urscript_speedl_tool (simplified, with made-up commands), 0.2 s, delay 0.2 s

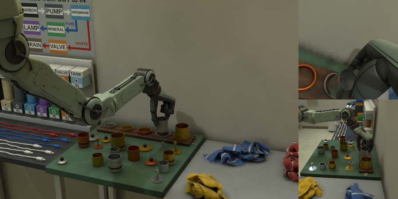R 26 802 1842, -1 100 -1, 66 1 75, 32, tips 20 21 148, 19 89 150, 8 54 76, -13 51 67. Base. Camera 895, -1 36 93, 100 4 0

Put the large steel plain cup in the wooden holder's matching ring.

speedl(in_tool([0.004, 0.001, 0.005, 0.00, 0.00, 0.00]), a=5)
rq_move(219)
set_thumb([0.000, 0.000, 0.000])
set_index([0.000, 0.000, 0.000])
set_middle([0.000, 0.000, 0.000])
set_ring([0.000, 0.000, 0.000])
set_base([0.000, 0.000, 0.00])
